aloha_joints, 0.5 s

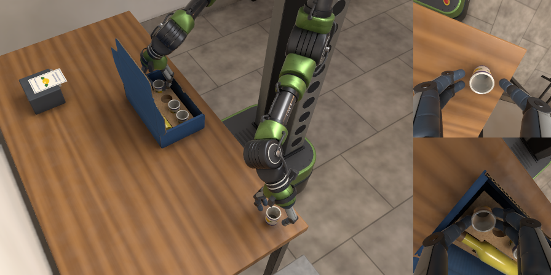R joints -28 -1 85 -37 -72 -102, 455 -91 52, -3 2 -100, -74 67 4, 32, tips 0 -24 145, 12 25 146, -12 25 146. L joints 34 8 73 -40 -71 -99, 411 524 47, -1 0 -100, -26 97 0, 60, tips 0 39 145, 12 -38 146, -12 -38 147. Torso joints 787. Base. Camera 857 865 1099, -32 -51 -80, -85 53 1
[0.590, 0.133, 1.279, -0.703, -1.239, -1.726, 0.48, 0.000, 0.039, 0.145, 0.012, -0.038, 0.146, -0.012, -0.038, 0.147, -0.483, -0.015, 1.476, -0.650, -1.264, -1.785, 0.25, 0.000, -0.024, 0.145, 0.012, 0.025, 0.146, -0.012, 0.025, 0.146, 0.787, 0.000, 0.000, 0.000]

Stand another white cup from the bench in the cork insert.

[0.590, 0.133, 1.279, -0.703, -1.239, -1.726, 0.15, 0.000, 0.025, 0.144, 0.012, -0.025, 0.146, -0.012, -0.024, 0.146, -0.483, -0.014, 1.475, -0.649, -1.265, -1.786, 0.33, 0.000, -0.028, 0.145, 0.012, 0.031, 0.146, -0.012, 0.031, 0.146, 0.787, 0.000, 0.000, 0.000]
